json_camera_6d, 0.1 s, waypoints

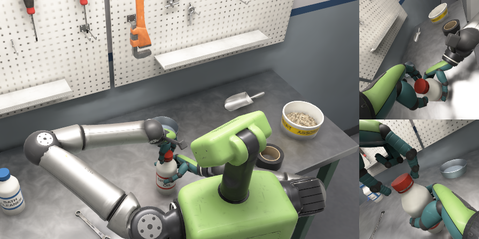R -60 200 1579, -86 52 -1, -39 -63 67, 68, tips 15 11 124, 21 99 126, 4 88 126, -13 91 122, -27 90 108. L -47 124 1517, -9 74 67, -42 58 -70, 52, tips 15 -14 124, 23 -80 125, 6 -81 125, -10 -40 66, -22 -39 59. Camera 2199, 5 -74 -67
{"right": {"position": [-0.060, 0.200, 1.579], "rotation": [-0.340, -0.579, -0.741, -0.387, -0.632, 0.672], "gripper": 0.068, "thumb": [0.015, 0.011, 0.124], "index": [0.021, 0.099, 0.126], "middle": [0.004, 0.088, 0.126], "ring": [-0.013, 0.091, 0.122], "little": [-0.027, 0.090, 0.108]}, "left": {"position": [-0.047, 0.124, 1.517], "rotation": [0.902, 0.344, -0.259, -0.421, 0.578, -0.699], "gripper": 0.052, "thumb": [0.015, -0.014, 0.124], "index": [0.023, -0.080, 0.125], "middle": [0.006, -0.081, 0.125], "ring": [-0.010, -0.040, 0.066], "little": [-0.022, -0.039, 0.059]}}

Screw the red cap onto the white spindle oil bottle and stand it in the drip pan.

{"right": {"position": [-0.059, 0.200, 1.580], "rotation": [-0.345, -0.577, -0.740, -0.388, -0.630, 0.673], "gripper": 0.052, "thumb": [0.018, 0.052, 0.113], "index": [0.021, 0.086, 0.129], "middle": [0.004, 0.071, 0.123], "ring": [-0.012, 0.084, 0.122], "little": [-0.027, 0.090, 0.108]}, "left": {"position": [-0.047, 0.123, 1.517], "rotation": [0.985, -0.032, 0.169, 0.147, 0.664, -0.733], "gripper": 0.052, "thumb": [0.015, -0.014, 0.124], "index": [0.023, -0.080, 0.125], "middle": [0.006, -0.081, 0.125], "ring": [-0.010, -0.041, 0.065], "little": [-0.021, -0.039, 0.058]}}
